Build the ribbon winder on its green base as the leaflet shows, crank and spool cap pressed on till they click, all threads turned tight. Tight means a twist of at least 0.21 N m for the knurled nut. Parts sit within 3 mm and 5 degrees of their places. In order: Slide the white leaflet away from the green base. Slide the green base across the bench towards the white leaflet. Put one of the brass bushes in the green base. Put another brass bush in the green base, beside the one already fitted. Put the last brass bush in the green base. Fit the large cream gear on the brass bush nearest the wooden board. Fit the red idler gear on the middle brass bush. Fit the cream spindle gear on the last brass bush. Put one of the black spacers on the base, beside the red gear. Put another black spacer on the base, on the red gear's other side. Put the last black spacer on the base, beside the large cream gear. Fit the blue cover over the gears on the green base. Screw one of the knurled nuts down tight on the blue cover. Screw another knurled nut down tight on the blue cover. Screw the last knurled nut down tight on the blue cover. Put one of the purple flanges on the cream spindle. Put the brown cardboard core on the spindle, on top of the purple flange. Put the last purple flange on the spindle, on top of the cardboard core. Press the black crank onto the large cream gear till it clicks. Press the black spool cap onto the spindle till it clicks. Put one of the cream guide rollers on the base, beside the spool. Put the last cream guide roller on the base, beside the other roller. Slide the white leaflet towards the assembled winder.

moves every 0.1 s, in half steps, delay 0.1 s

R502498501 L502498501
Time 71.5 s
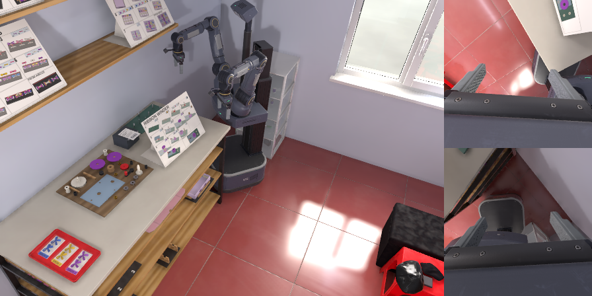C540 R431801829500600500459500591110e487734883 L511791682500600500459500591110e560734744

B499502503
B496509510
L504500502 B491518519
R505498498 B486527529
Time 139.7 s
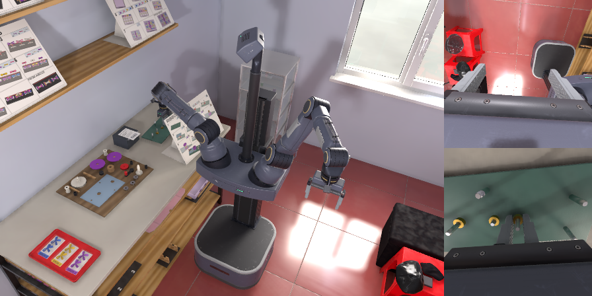C540 R416853734499600500538501593017e426751669 L606757484500600500411500545110e605700562

hold
hold
hold
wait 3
R500474500
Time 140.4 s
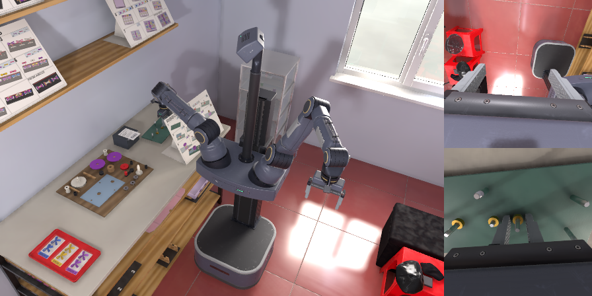C540 R416853734500600500538500593026e426751669 L606757484500600500411500545110e605700562

R500448498
R500420496
R495408486500500500506
R481424457502500502500
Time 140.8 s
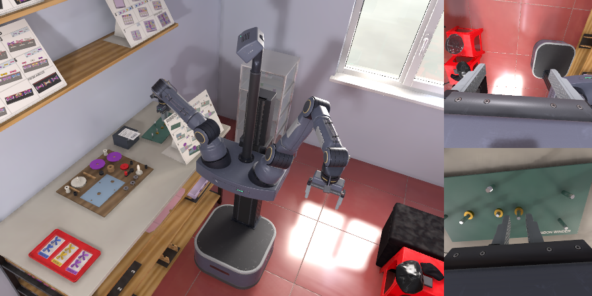C540 R416838733499600500538500593026e427742665 L606757484500600500411500545110e605700562

R466454426502498504500e495444434
R457480409502498504500
R452490403502498506500
R452494402500498506500
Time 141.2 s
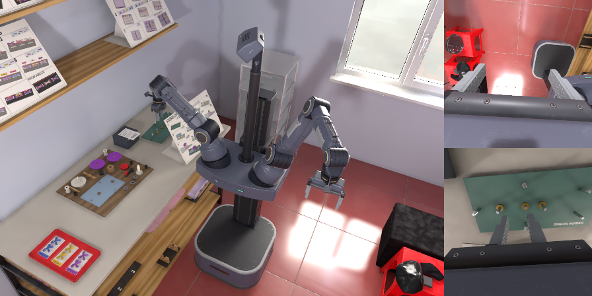C540 R407832715496600502537499593032e427730651 L606757484500600500411500545110e605700562

R454494401500498506500
R454494403502498506500
R452494400502498506500
R452494404500498504500
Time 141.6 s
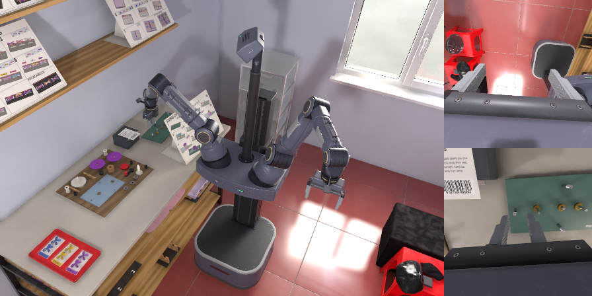C540 R397831694491600504535499593032e429722639 L606758484500600500411500545110e605700562

R450494404500498504500
R446496406500498506500
R444496404502498506500
R443498408502498506500
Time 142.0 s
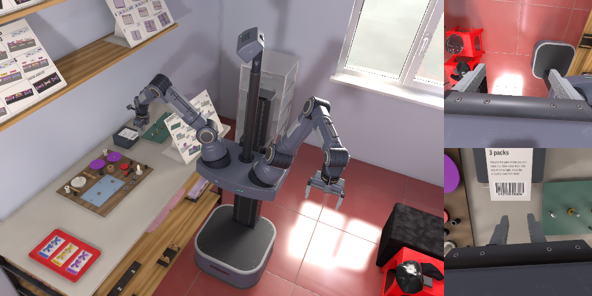C540 R384830671487599505534500594032e431718629 L606757484500600500411500545110e605700562

R437498409500498506500e494504450
R433500413501498508500
R431500415503498508500
R429500417503498508500
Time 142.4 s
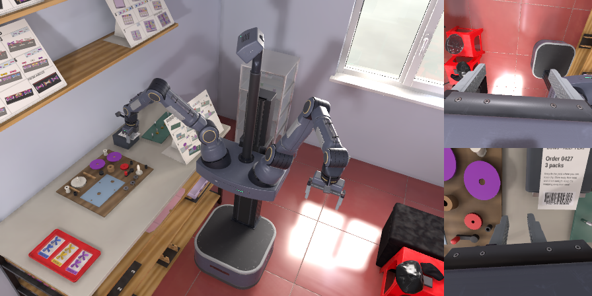C540 R369830653482598506533500594032e429720619 L606757484500600500411500545110e605700562

R427502418502498506500
R428502422500498506500
R428502422501498508500
R427500420503498508500
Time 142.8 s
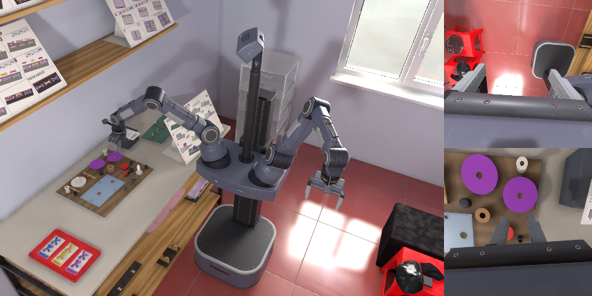C540 R355831637478597507532500595032e425726609 L606758484500600500411500545110e605700562

R429500419502498506500
R429500419500498506500
R427502420501498508500
R427502420501498508500
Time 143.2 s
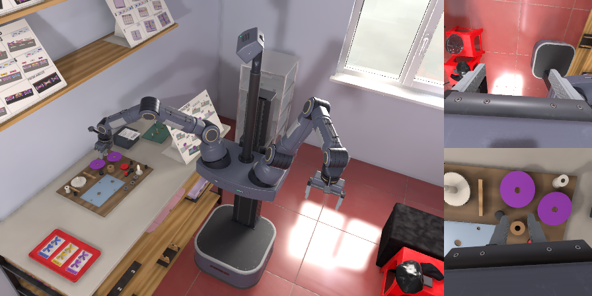C540 R340831620474596509531500595032e421735599 L606758484500600500411500545110e605700562

R427500420503498508500e477564458
R429500419502498506500e477570464
R429500419500498506500e474576476
R436500433500498506500
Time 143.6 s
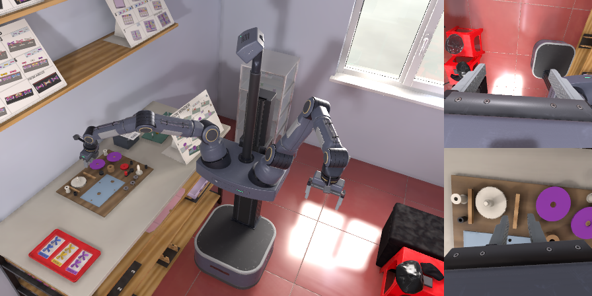C540 R324832603470595510529499596032e415750592 L606758484500600500411500545110e605700562

R447500444500498506500
R462500457500498506500
R476498474
R489498487
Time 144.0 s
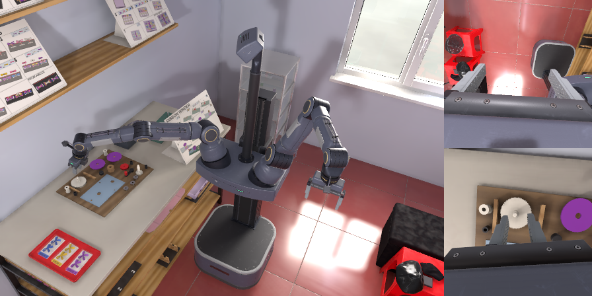C540 R315832593467594510529499596032e411762593 L606758484500600500411500545110e605700562

R498498496
hold
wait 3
R500496502
hold
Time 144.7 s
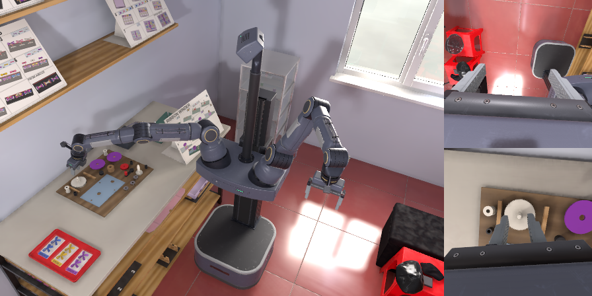C540 R315832592467594510528500596032e411763593 L606758484500600500411500545110e605700562

hold
hold
R502512504
R500526506
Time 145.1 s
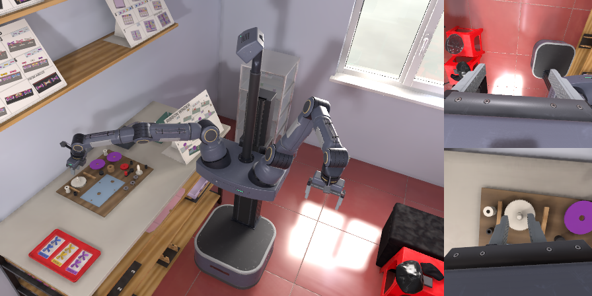C540 R315834593467594510528500596032e411764593 L606758484500600500411500545110e605700562

R500538506
R502542502
R502544500
R502546500
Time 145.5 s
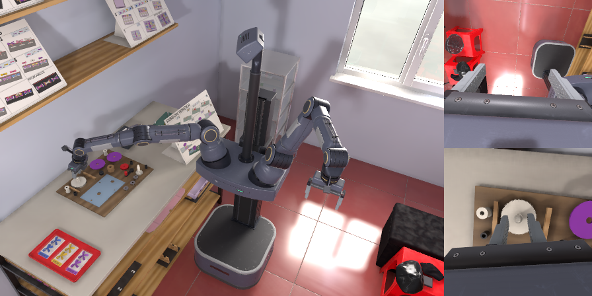C540 R315843593467594510528500596032e410769594 L606758484500600500411500545110e605700562

R502540502
R502532502
R502516502
hold
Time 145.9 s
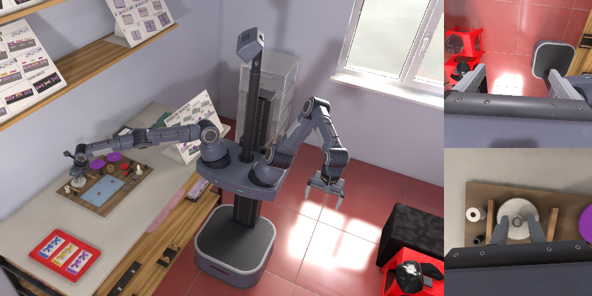C540 R315849593467594510528500596032e409773594 L606758484500600500411500545110e605700562

hold
R502498500500500500477
R502498500
hold
hold
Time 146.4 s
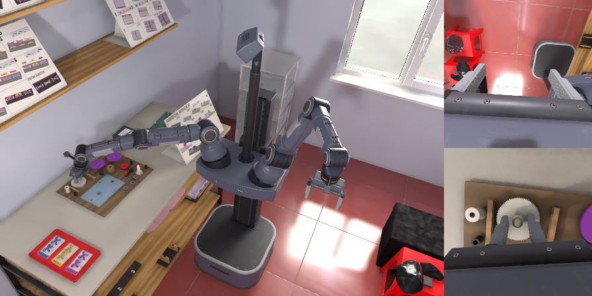C540 R315849593467594510529500596022e409774594 L606758484500600500411500545110e605700562

hold
hold
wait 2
R502474502
R502448502
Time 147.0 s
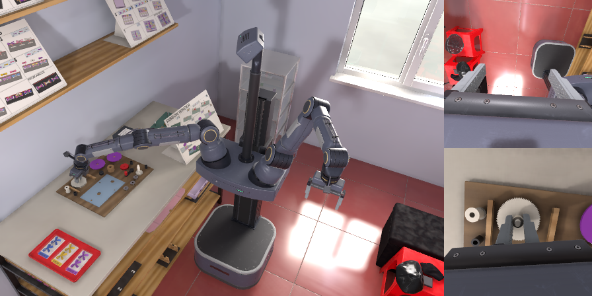C540 R314848593467594510528500596017e409773594 L606758484500600500411500545110e605700562

R504418504
R511408511
R529422536
R551452562500498500500
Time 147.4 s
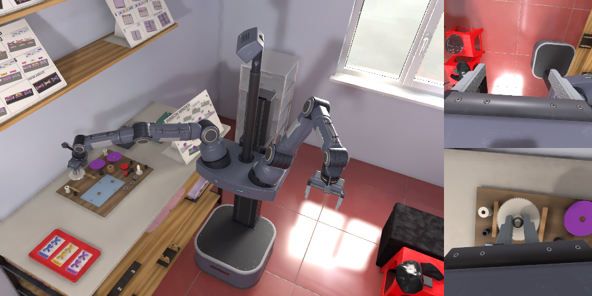C540 R317831596467594510528500596017e412758593 L606758484500600500411500545110e605700562

R565476581e536404501
R569486585500498500500e533418511
R569492589
R569492587500498498500
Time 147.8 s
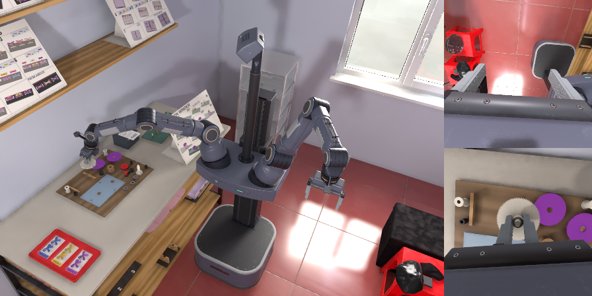C540 R332828616466594509527500596017e420739596 L606757484500600500411500545110e605700562

R571492589502498498500
R569490587502498500500
R567492585500498500500
R567492587
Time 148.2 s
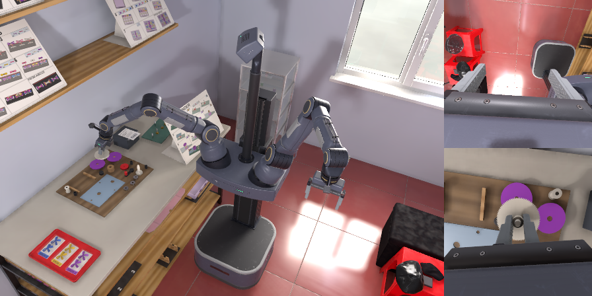C540 R345827632466594509525500597017e425726606 L606758484500600500411500545110e605700562

R569492587500498498500
R567492585500496500500
R569492587
R567490585500498500500
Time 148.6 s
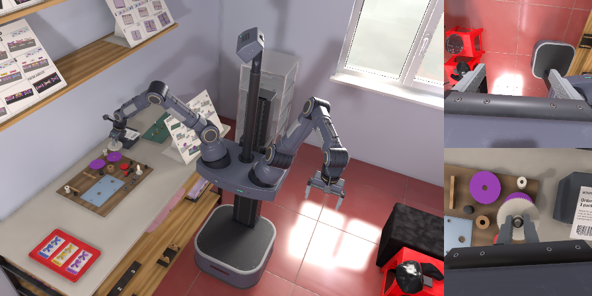C540 R361825652466594508523500597017e431718619 L606758484500600500411500545110e605700562

R569490587
R567492587500498498500
R567492587
R567492585500498500500e521488538
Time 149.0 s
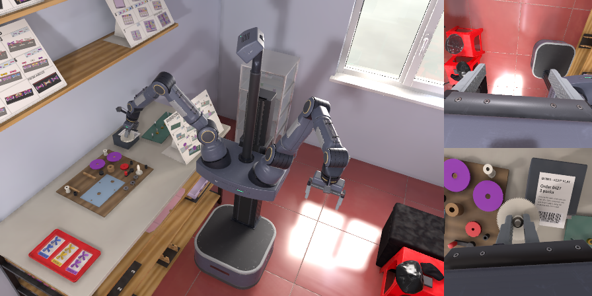C540 R373824668467594508522500598017e437714630 L606758484500600500411500545110e605700562

R569492585500498500500
R569492587500498500500
R569492587500498500500
R567492585
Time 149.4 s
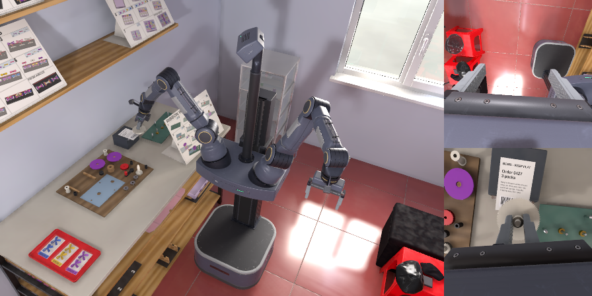C540 R389822689466594507520500598017e441712638 L606758484500600500411500545110e605700562

R567492585500498500500
R565496585
R560512577502498500500
R556532570502498500500
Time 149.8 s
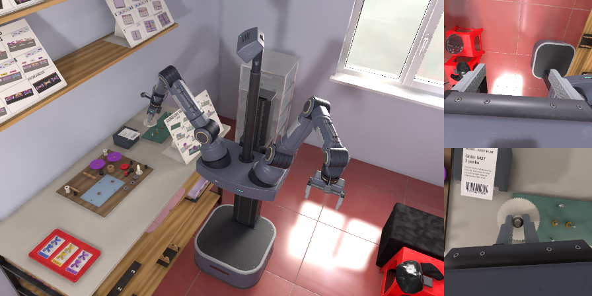C540 R401822704466594507519500598017e441715646 L606758484500600500411500545110e605700562

R536554543
R513564515
R500554500
R500538500500500500500
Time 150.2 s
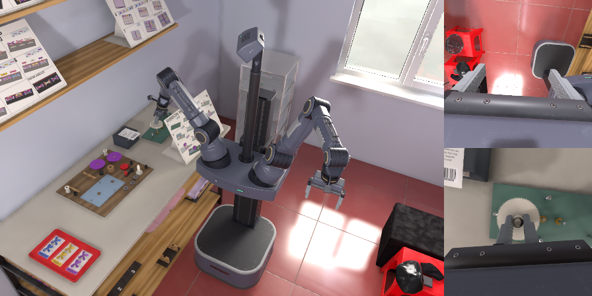C540 R405834709466594507518500598017e436722653 L606757484500600500411500545110e605700562

R502520500
hold
hold
hold
hold
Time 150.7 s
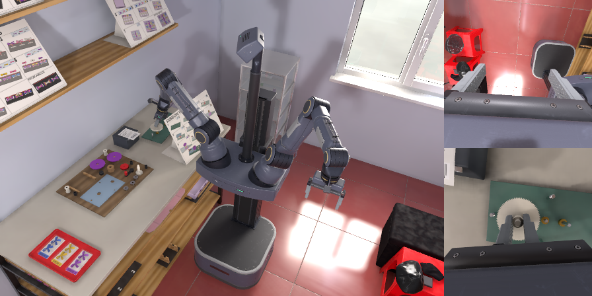C540 R405837709466594506518500598017e435724655 L606757484500600500411500545110e605700562

R500498500
R500498498
R500500498
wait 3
R500500500
R500504500
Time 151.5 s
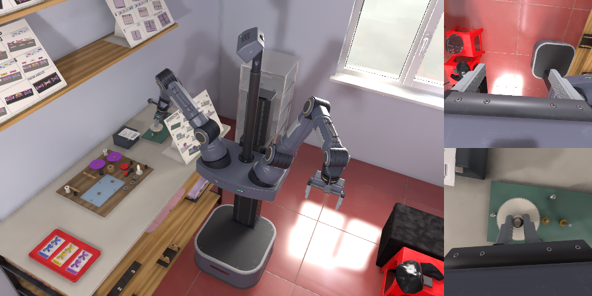C540 R405837709466594507518500598017e435724655 L606757484500600500411500545110e605700562

R498508500
R500510502
R502510500
R502510500
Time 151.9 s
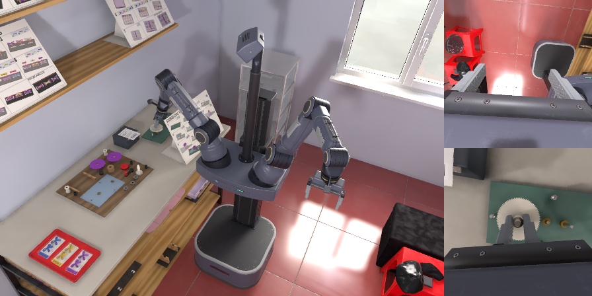C540 R405839709466594506518500598017e434725656 L606757484500600500411500545110e605700562

R500508500
hold
hold
hold
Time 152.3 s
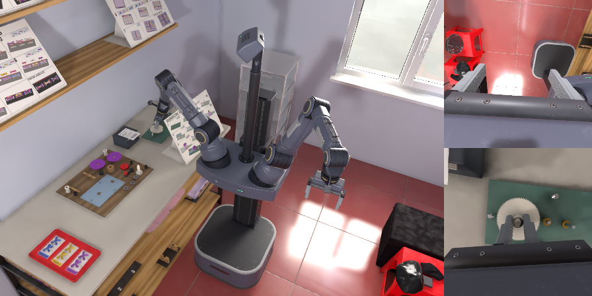C540 R405841709466594506518500598017e434726656 L606757484500600500411500545110e605700562

R500510500
R500522500
R500526500
R500524500500500500510
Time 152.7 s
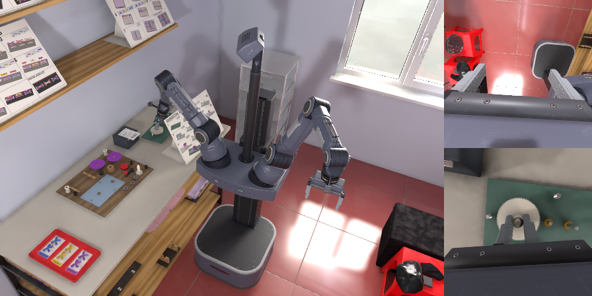C540 R405845709466594506518500598017e433728658 L606757484500600500411500545110e605700562

R500514500500500500509
hold
hold
hold
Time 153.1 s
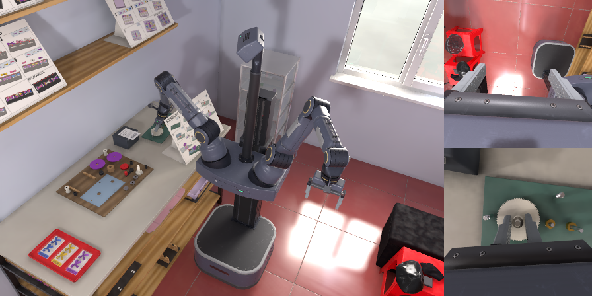C540 R405846709466594506518500598026e432729659 L606757484500600500411500545110e605700562

hold
R502500500
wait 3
R500474500
R500448498
R497420490
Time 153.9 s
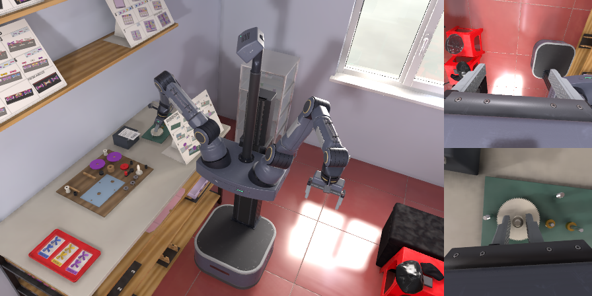C540 R405841709466594506518500598026e434726656 L606757484500600500411500545110e605700562

R492414479500500498536
R480442447498502494500
R465482417497504488500
R458508401497504486500
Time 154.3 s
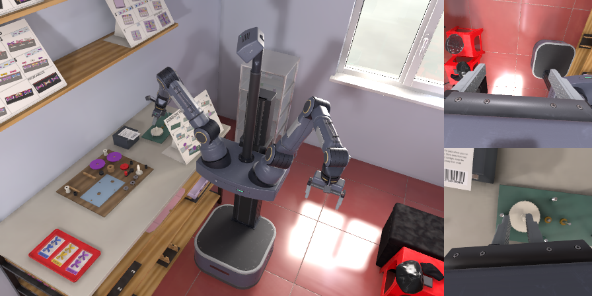C540 R402829701469595506519500598031e438717645 L606758484500600500410500545110e605700562

R458514399497504488500
R458516399497504488500
R458516401497504488500
R458518397497502488500e475510440
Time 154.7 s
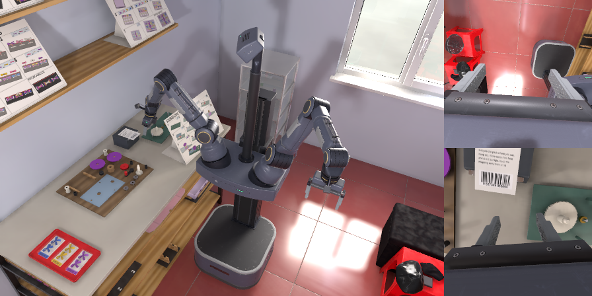C540 R393833680478597505522500598062e435716635 L606758484500600500411500545110e605700562

R458516397497504488500
R458516397497504488500
R458516399497504488500
R460516401497504488500
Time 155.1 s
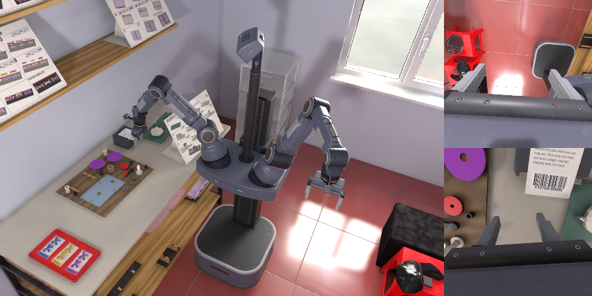C540 R383836658487599504524500597062e429720621 L606758484500600500411500545110e605700562

R460516401497504488500
R460514405495504488500
R465514413495504490500
R470516426497502492500
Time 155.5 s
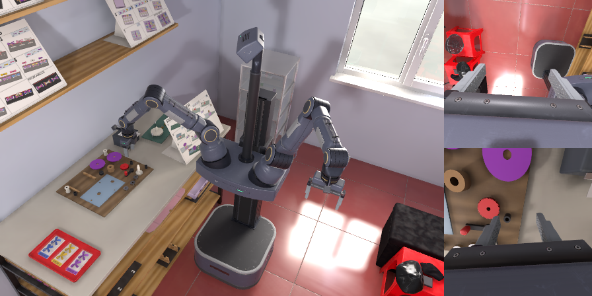C540 R374840637496600502527500596062e425726609 L606758484500600500411500545110e605700562

R477520444498502494500
R487526465
R495528486
R500518498
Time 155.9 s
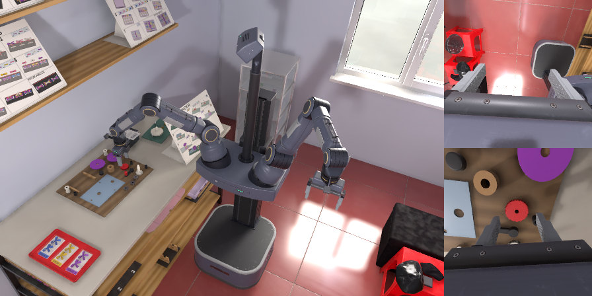C540 R370845627500600501529500596062e421731605 L606758484500600500411500545110e605700562

R500506500
hold
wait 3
R502498504
hold
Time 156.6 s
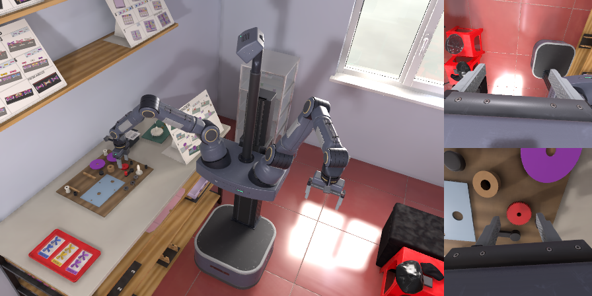C540 R370846626499600500528500596062e421732605 L606758484500600500411500545110e605700562

hold
hold
R502512502
R502526502
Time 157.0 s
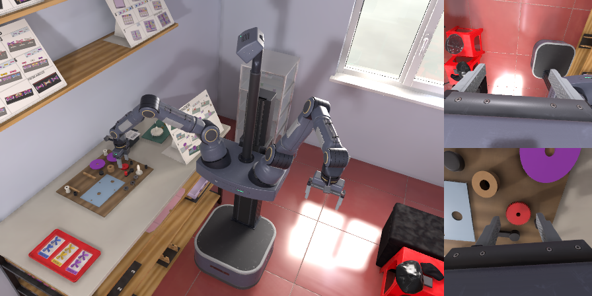C540 R370847627499600500529500596062e421733605 L606758484500600500411500545110e605700562

R502532502500500498500
R502528502
R502518502
hold
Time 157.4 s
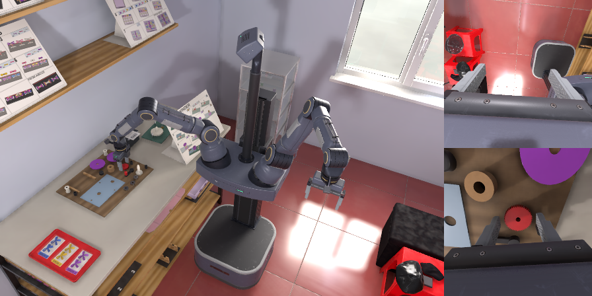C540 R370853627501600500528500596062e418737605 L606758484500600500411500545110e605700562

hold
R502498502500500502473
hold
R502498500
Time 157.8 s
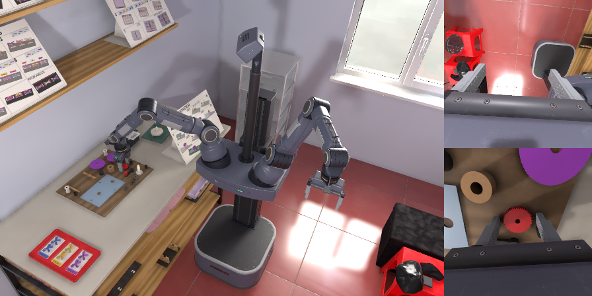C540 R370854627500600500529500596061e418736605 L606758484500600500411500545110e605700562

hold
hold
hold
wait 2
R502472502
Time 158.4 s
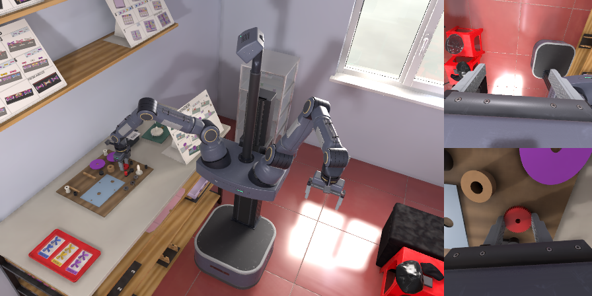C540 R370853627500600500528500596044e418736605 L606758484500600500411500545110e605700562

R502444502e522468494
R502414500e534452495
R502398502e542444501
R509402517
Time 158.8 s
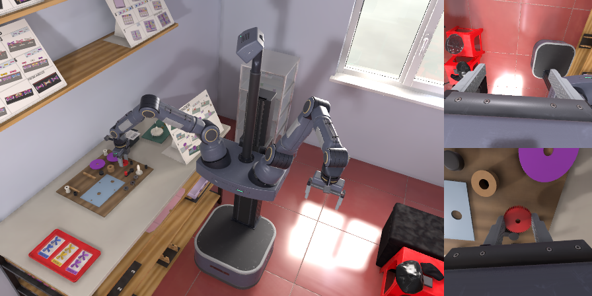C540 R370840627499600500528500596044e425727605 L606758484500600500411500545110e605700562

R517424537500504498500
R527456562500520498500
R535488581500536500500
R542504595500542500500
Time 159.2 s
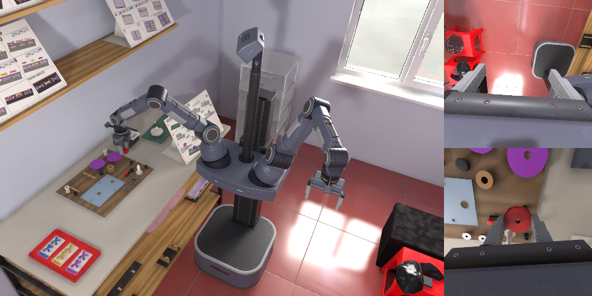C540 R374827636500600500537500593044e430720610 L606758484500600500411500545110e605700562

R545506605500542500500
R545506607500540500500
R547506607500538500500
R547506607500538500500
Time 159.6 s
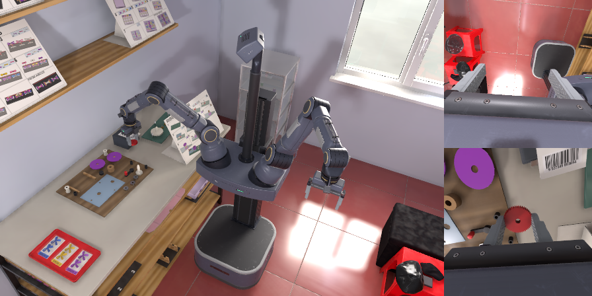C540 R385829660500600500566500575044e428721619 L606758484500600500411500545110e605700562

R547506607500540500500e483520537
R546506605500538500500e479524538
R547506609502538500500
R545506607502538500500
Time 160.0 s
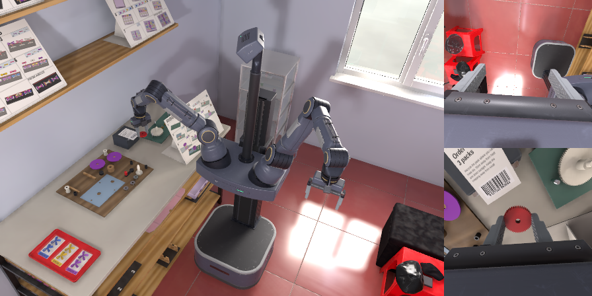C540 R393830680500600500583500556044e424725628 L606757484500600500411500545110e605700562

R546508605500540500500
R547508607500540502500
R546506605500538502500
R544506597500534500500
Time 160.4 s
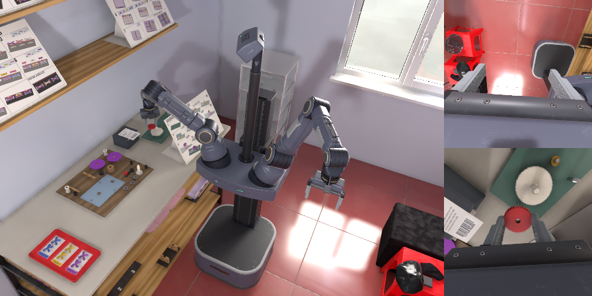C540 R404832705500600500596500527044e421733641 L606757484500600500411500545110e605700562

R539506585502532500500
R532508572502530500500
R525516556500526500500
R517538539500516500500
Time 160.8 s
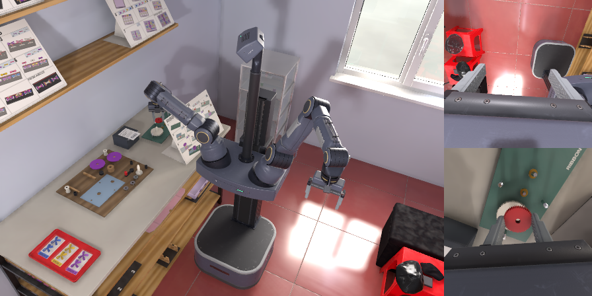C540 R411834721500600500600500505044e420741652 L606757484500600500411500545110e605700562

R512558525e488548527
R507556513
R502540504
R500520500
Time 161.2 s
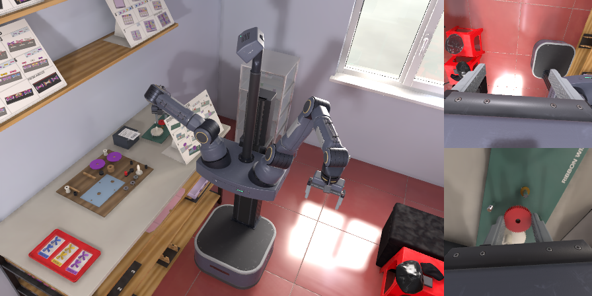C540 R412844724500600500600500503044e418749656 L606757484500600500411500545110e605700562

hold
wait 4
R502498498
hold
hold
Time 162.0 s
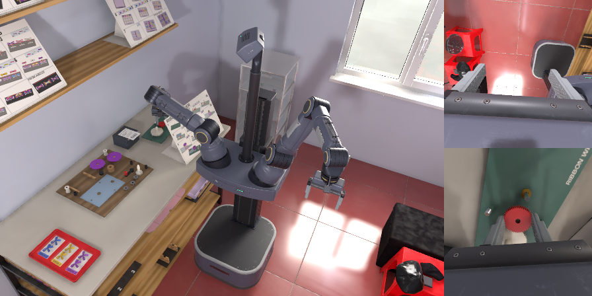C540 R412846724500600500600500503044e418749656 L606757484500600500411500545110e605700562

hold
R502500498
R502504498
R500508498
R500510500
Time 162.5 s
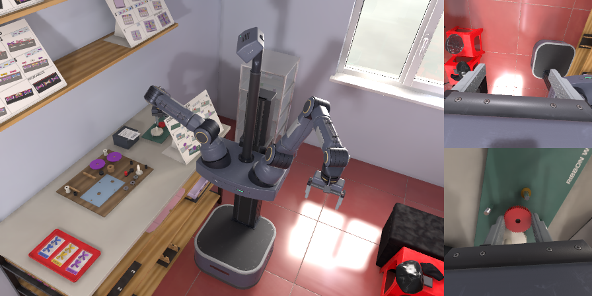C540 R412847724500600500600500503044e418750656 L606757484500600500411500545110e605700562

R502510500
R502510500
R502508500
hold
